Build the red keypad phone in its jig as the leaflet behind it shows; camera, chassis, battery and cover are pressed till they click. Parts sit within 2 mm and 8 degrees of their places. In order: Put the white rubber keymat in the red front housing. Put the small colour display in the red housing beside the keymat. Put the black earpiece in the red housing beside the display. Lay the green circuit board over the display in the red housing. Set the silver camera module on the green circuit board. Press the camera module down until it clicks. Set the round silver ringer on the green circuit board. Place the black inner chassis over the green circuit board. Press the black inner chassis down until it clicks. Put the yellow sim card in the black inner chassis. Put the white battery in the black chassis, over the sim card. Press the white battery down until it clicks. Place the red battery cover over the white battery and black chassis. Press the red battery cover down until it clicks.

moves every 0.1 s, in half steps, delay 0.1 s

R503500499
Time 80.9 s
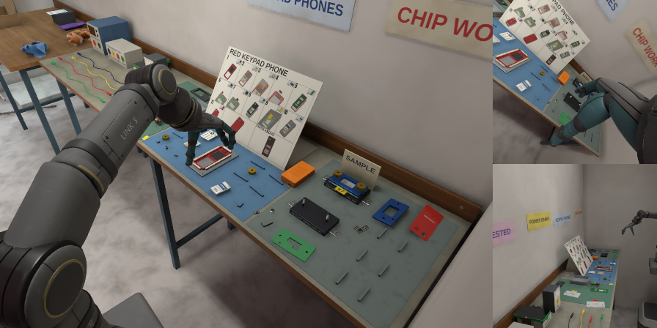C539 R479607391500600500577500564081t513490603i518589604m503590605e442577297

Rm500499500
Ri498500500m500484499
Ri496500500m500463488
Ri496500500m501453468
Ri497500500m502464463
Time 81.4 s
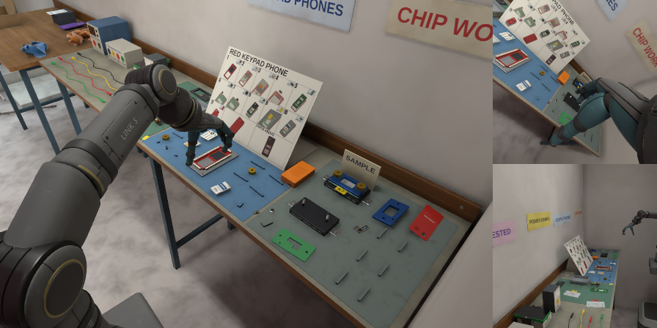C539 R479607391500600500577500564078t513490603i516589604m503572603e442577297

Rm501484473
Rm501496488
Rm500498494
Rm500500496
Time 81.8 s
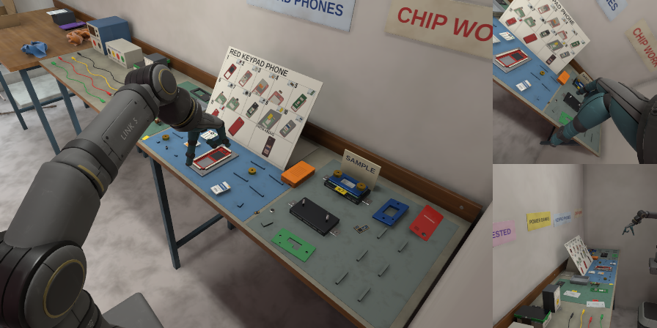C539 R479607391500600500577500564061t513489603i513589604m505537567e442577297

Rm500500497 B500502500
B502507500
B504514501
B506521502
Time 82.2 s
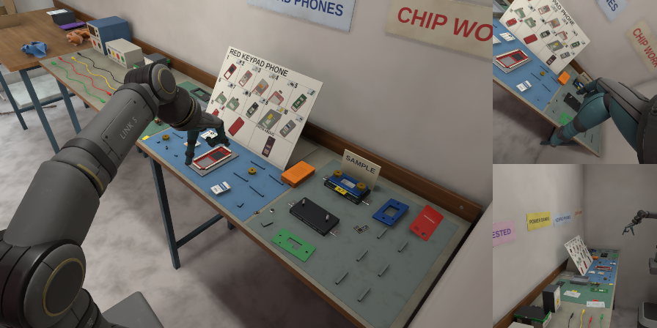C539 R478607391500600500577500564061t513489603i513589604m505537563e442577298

B507528502
B509535502
B510541503
R501500503 B512547504
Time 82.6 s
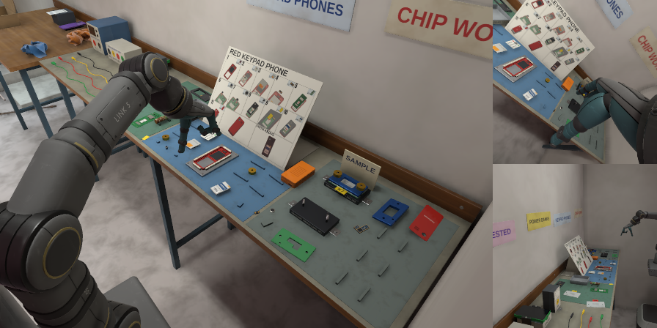C539 R472607404500600500576500564061t513489603i513589604m505537563e437577308

B513553504
B515558504
B516562504
B517566505
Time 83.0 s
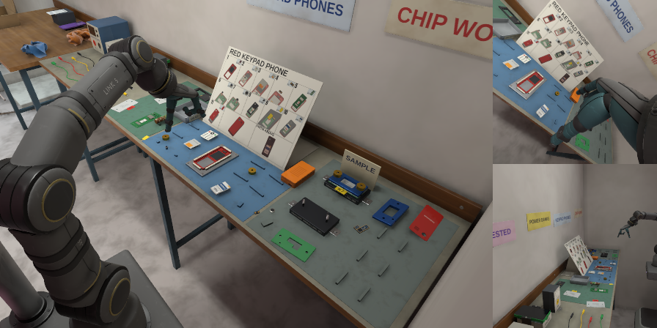C539 R461607425500600500576500565061t513489603i513589604m505537563e428577328

B518569505
B518572505
B519573505
B519575506
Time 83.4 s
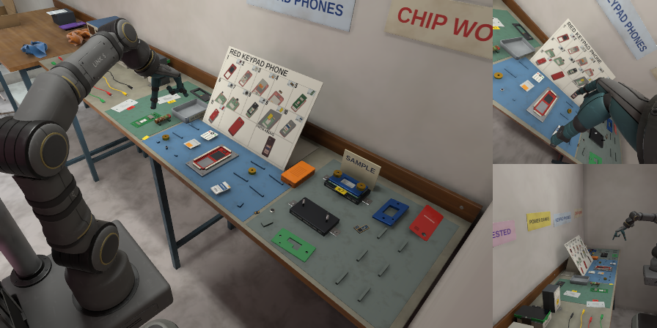C539 R448607448500600500575500566061t513489603i513589604m505537563e415577354

B519575506
B519575505
B519573505
B518571505
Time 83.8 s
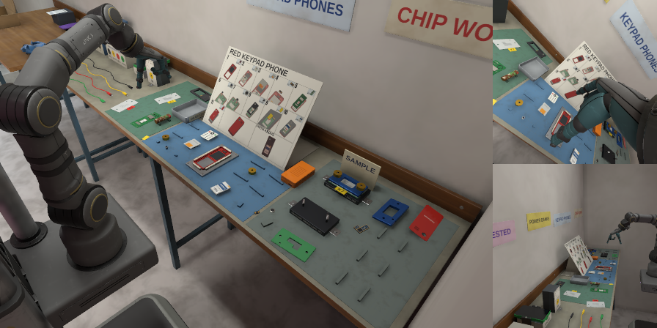C539 R430607480500600500574500568061t513489603i513589604m505537563e400577382

B517569505
B517566505
B516563505
B515558504
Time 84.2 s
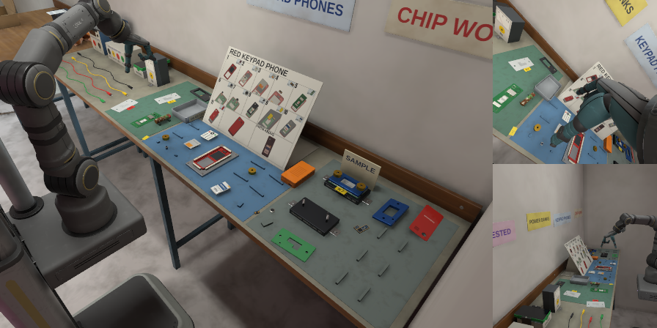C539 R415607506500600500573500569061t513489603i513589604m505537563e386577408

B513553504
B512547503
B511542503
B509535502
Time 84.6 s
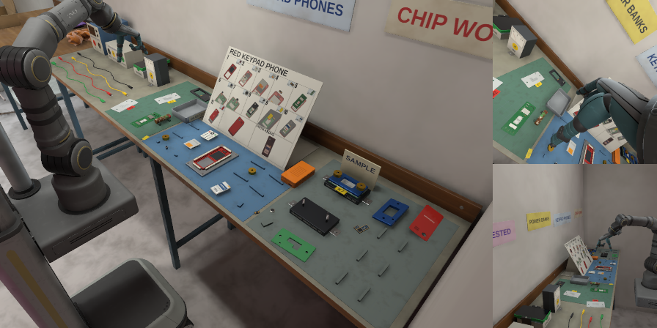C539 R403607526500600500572500569061t513489603i513589604m505537563e375577428

B507529502
B505521502
B504514501
B502507501
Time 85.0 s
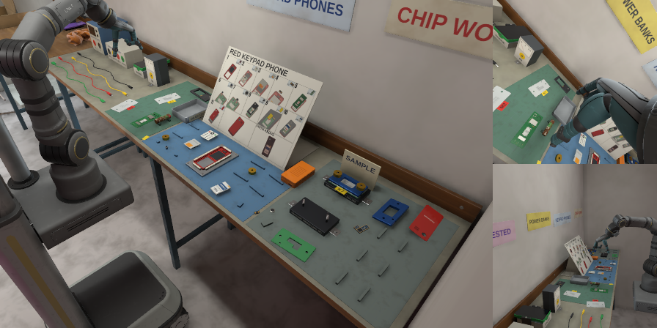C539 R397607536500600500572500570061t513489603i513589604m505537563e369577439

hold
hold
hold
hold
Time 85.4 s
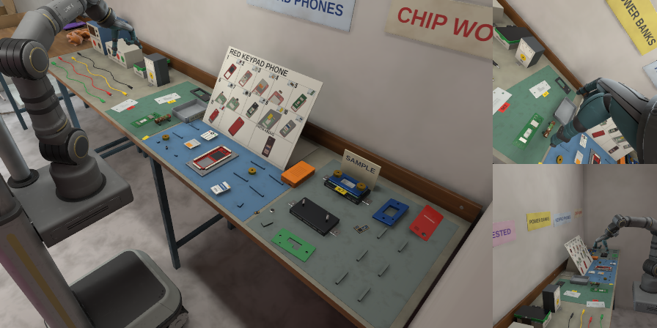C539 R397607537500600500572500570061t513489603i513589604m505537563e368577441

R512508496500506500500t500501500i500499500
R525518488502514501500t500506501i500494501
R544532481502526501500t500509499i500489497
R558544474502536501500t500512494i500485489
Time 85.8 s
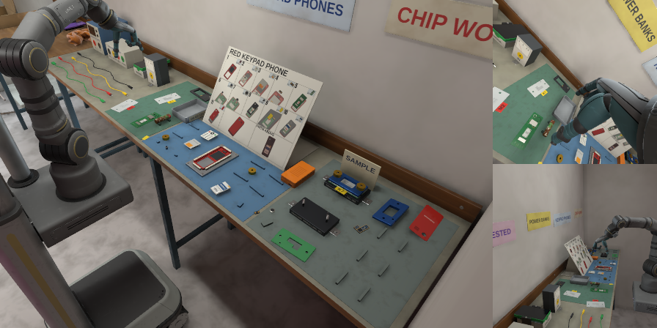C539 R399609536500600500575500567055t513493604i513585605m505537563e368577440

R569554469502542501500t500513488i500487487
R576560467503546502500t501513492i500493497
R580562464503550502500t500520495i501485497m500500498
R581562465503550502500t500501497i500500497m500500499
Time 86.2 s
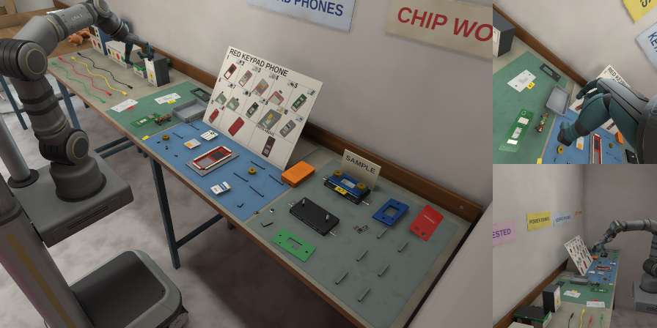C539 R409618531499600502588500547031t513509595i513569596m505537563e367577440

R581564463502552501500t500504499i501497498
R581564463503550499500t500495497i499506498m500500501
R581564463503550499500t499496498i499504499
R580564464504550501500
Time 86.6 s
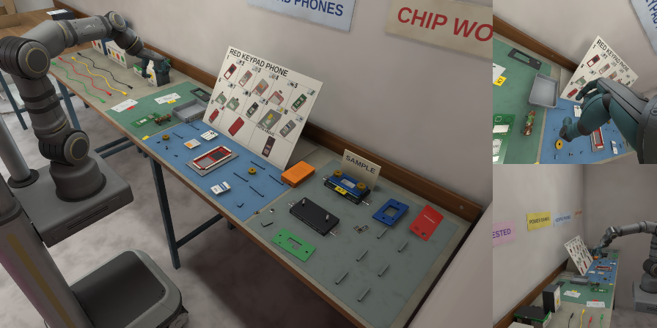C539 R422628525499600504598500520025t513513592i513566593m505537562e368577442

R580564464504550501500
R580564464503550499500
R580564464503550499500
R580564464503550499500
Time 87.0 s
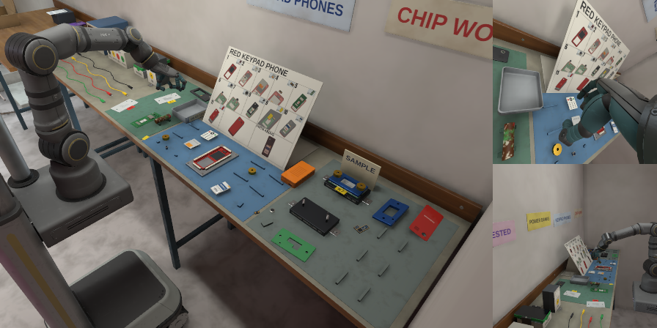C539 R434638519500600506600500495030t512510591i513569592m505537562e370577447

R580562464504550498500
R580562464504550498500
R580564464504550498500
R580564464504550498500
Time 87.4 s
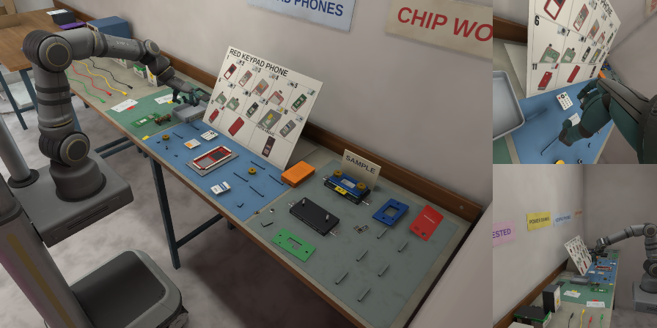C539 R448649513503600508593500463030t512510591i513569592m505537562e376578456

R577566465502550497500
R570566468502546497500
R557564473501532498500
R542558480
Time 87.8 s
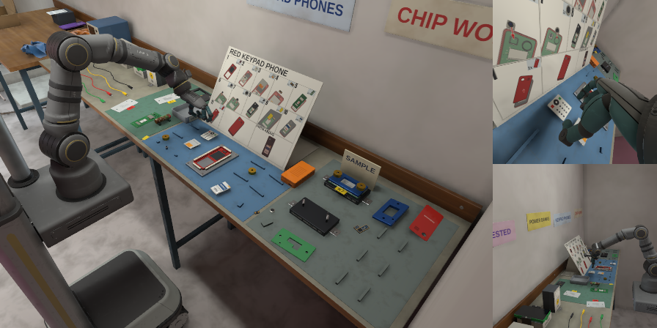C539 R459659507506600508581500441030t512510591i513569592m505537562e384582465

R526548486500506500500
R517536492
R508522496
hold
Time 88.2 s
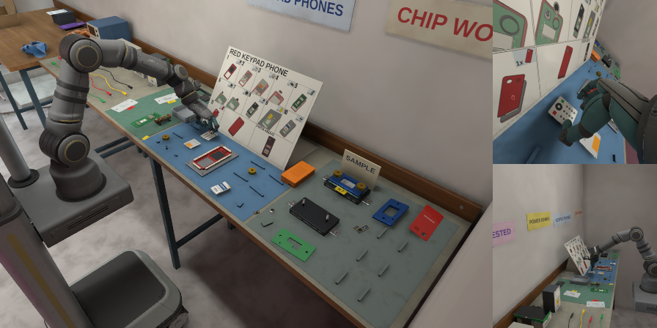C539 R465668505506600507576500435030t512510591i513569592m505537562e388585470

hold
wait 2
R502508501501502498500
R503516499501504498500
R503524499
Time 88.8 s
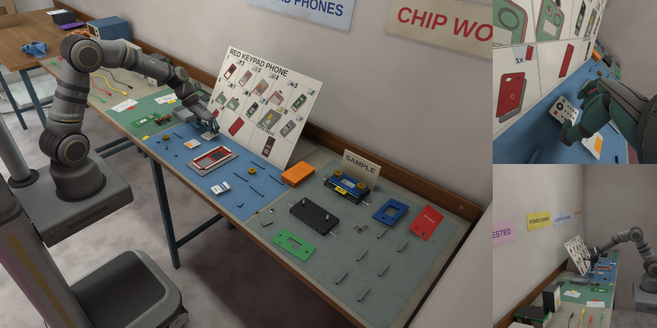C539 R465669504507599508576500435030t512510591i513569592m505537562e389585471

R501526498502504501500
R500522500
R502518501
hold
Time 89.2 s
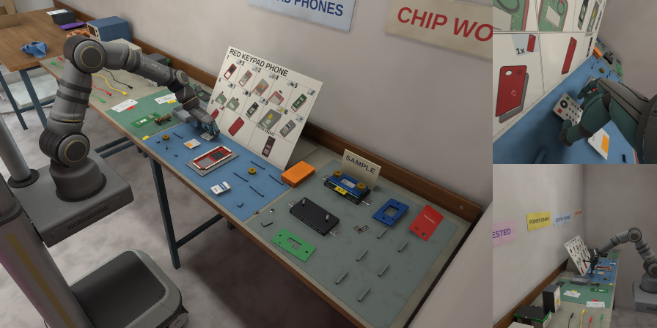C539 R465673504507599508574500433030t512510591i513569592m505537562e390586472

hold
hold
R501500498
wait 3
Rt500501499i500498499
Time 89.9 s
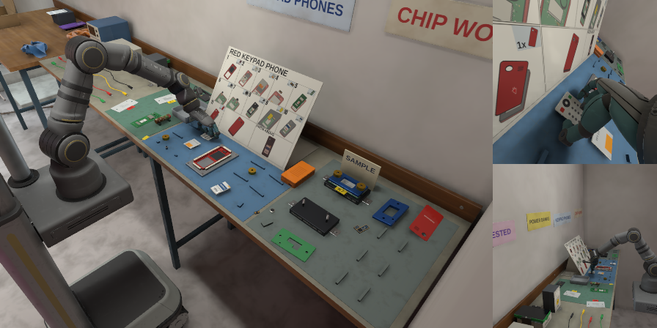C539 R466675505507599508574500433030t512510591i513569592m505537562e390587473

Rt501503500i501496500
Rt501503499i501495500
Rt501505500i501495500
Rt500505500i500495500
Rt499500500i500499500
Rt500502499i500497499m500500498
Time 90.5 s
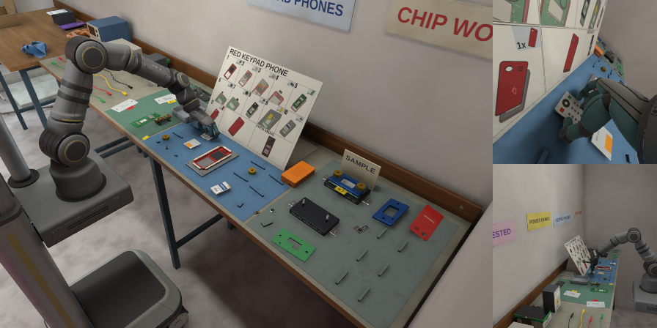C539 R466675505507599508574500433024t513513591i514564592m505537562e390587473

Rt500503499m500500497
Rt501504499i501496499
Rt500504499m500500497
hold
Rm500500497
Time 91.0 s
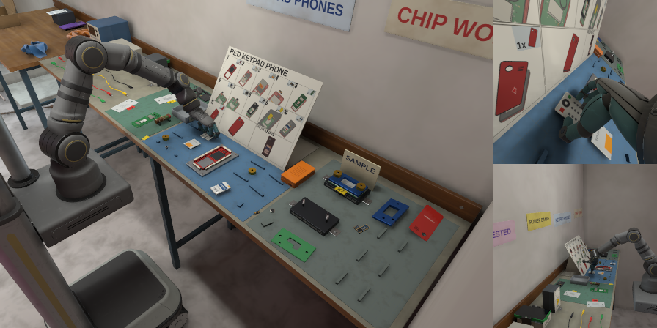C539 R466675505507599508574500433024t513513591i514564591m505537558e390587473

hold
hold
R501490498m500500498
R501480496
R501470481500502500500
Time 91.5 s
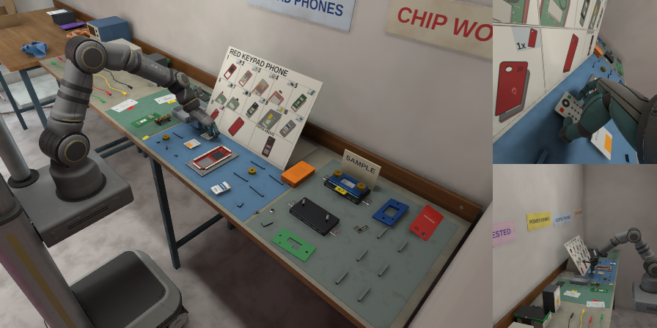C539 R466674504507599508574500433024t513514591i514564591m505537556e390587473

R502468461
R504476430500506500500
R504486404501508498500
R504494387501510498500
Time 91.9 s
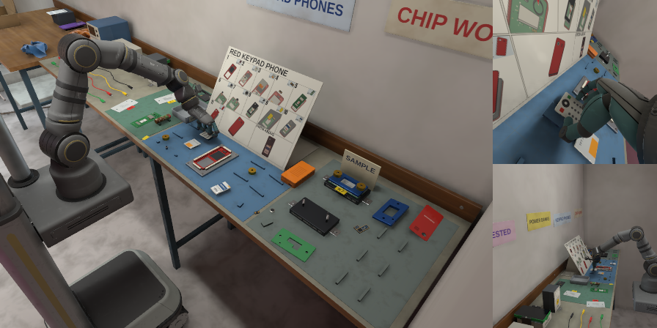C539 R466670497507599508573500432024t513514590i514564591m505537555e388584469

R503498381501508498500
R503500389500508500500
R503500399500508500500
R503502413
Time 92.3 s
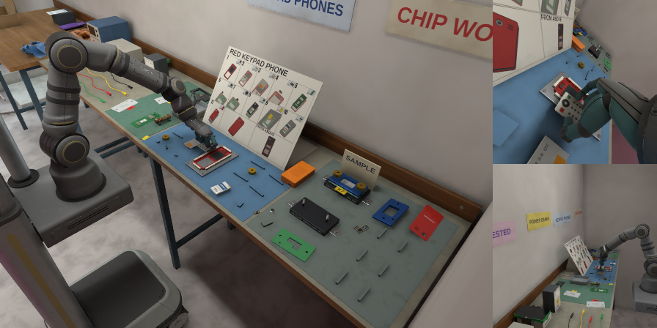C539 R466669481509599509570500429024t513514590i514564591m505537555e384581460

R504502430500504500500
R502504446
R503504463500502500500
R502504479
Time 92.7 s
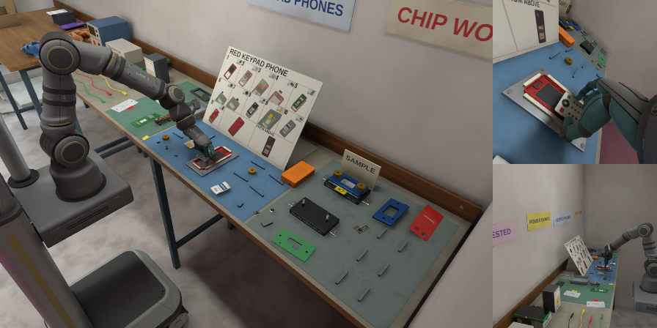C539 R466670467509599509568500427024t513514590i514564591m505537555e382579455

hold
R499500497
Rt500503500i500496499m500501499
Rt500502500i500497500
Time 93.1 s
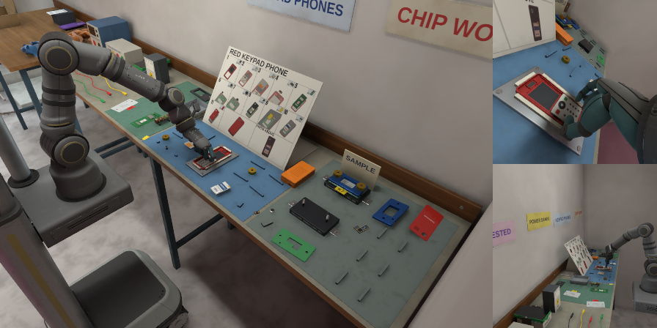C539 R466670465509599509568500426019t513517590i514560591m505537555e382579455

Rt500499501i499499501m500499508
Rt501503500i500496501m500499508
Rt501504501
Rt501504500i501495500
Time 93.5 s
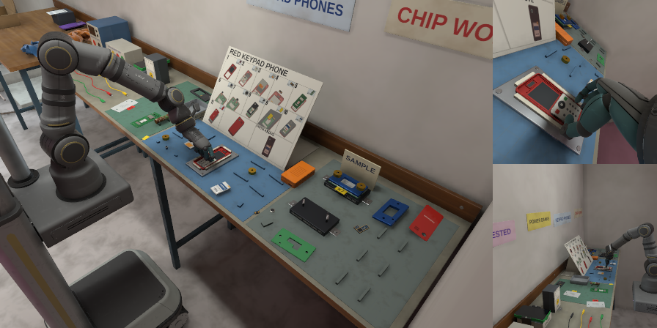C539 R466670465509599509568500426017t513518590i514558591m505536560e382579455

Rt501504500i501495500
Rt500503500i500495500
Rt500503500i500495500
Rt500503500i500495500
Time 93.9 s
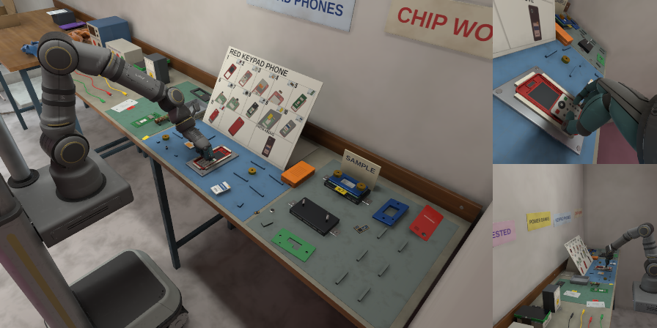C539 R466670465509599509568500426008t514523591i515552592m505537562e382579455

Rt500503500i500495500
Rt500504500i500495500
Ri501495500
Rt500503500i501495500
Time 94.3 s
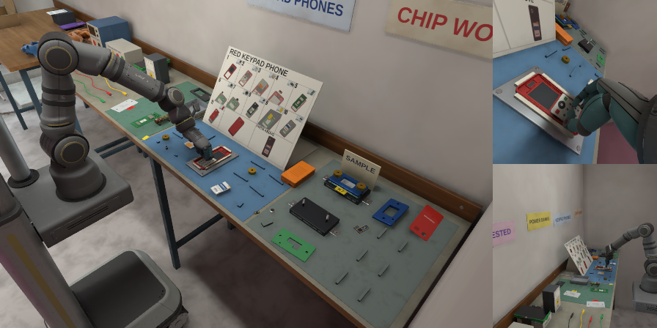C539 R466670465509599509568500426002t514527591i516546592m505537562e382579455

Rt500504500
Ri499504500
hold
R503502499
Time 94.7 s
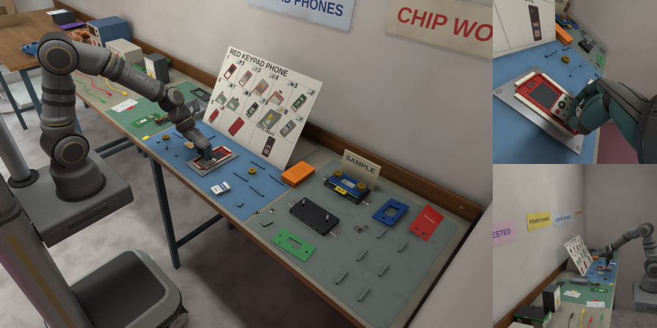C539 R466670465509599509568500426000t514530591i516543592m505537562e382579455

R504506498
R505510496
R505514496499500502500
R503516495
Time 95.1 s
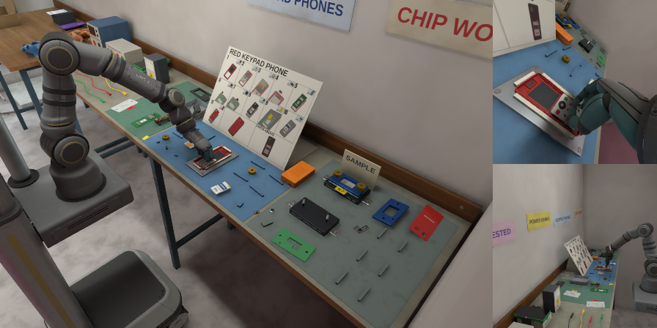C539 R466671465509599509568500426000t515531591i515548592m505537562e383579455

R502516497
R499512497497500501500
R496508499
R494506498
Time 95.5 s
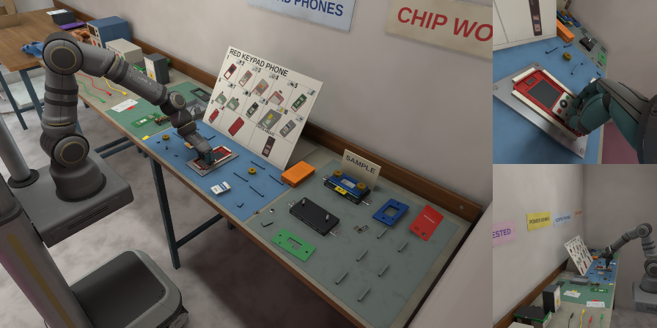C539 R467673464508599508568500426000t515531591i515548592m505537562e384580456

R494506498
R496506499
Rt500499500
hold
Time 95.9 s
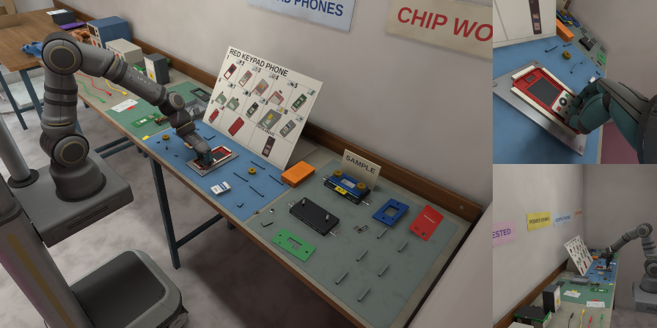C539 R466673464509599507568500426000t515532590i516547591m505537562e384580456

hold
Rt500499501
Rt500499501
hold
Ri500502502
hold
Ri499502502
R500502500t500498501
R500494500
R498484499i499503503
R498472496
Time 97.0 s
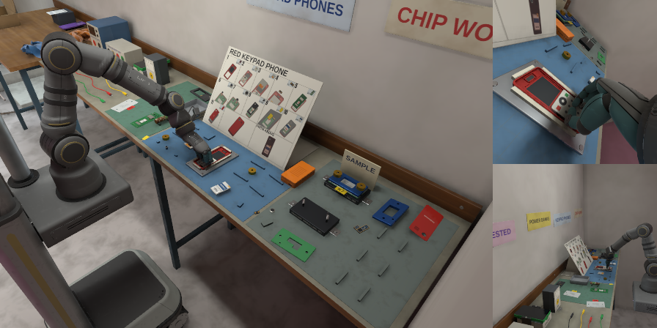C539 R465673464508599507568500426000t515531591i515548592m505537562e384579456

R496464495t500501500i500501500
R496466495i501499499
R496474495i501498498
hold
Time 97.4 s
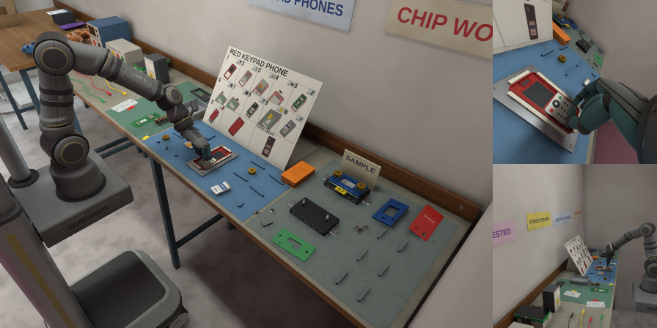C539 R465668463508599507568500426000t515531591i515549593m505537562e381578453

Ri500499499
hold
hold
R504500501501476503500t500495500i499505500
R507502500502452504500t499489500i498511500
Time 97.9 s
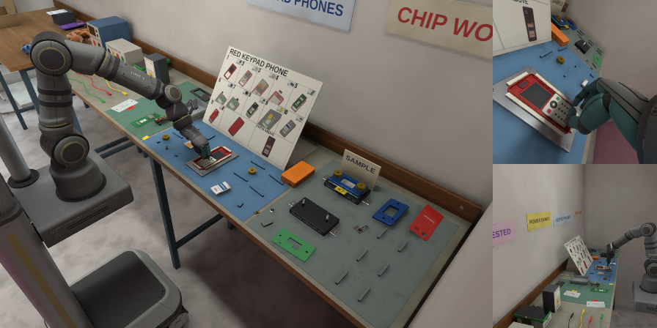C539 R464667463508599507568500427000t515531591i516548592m505537562e380578452

R511502498504434505500t499484500i498516500
R511504498504428505500t497483501i498517500
R511504498503428507500t498488500
R510504499503428507500
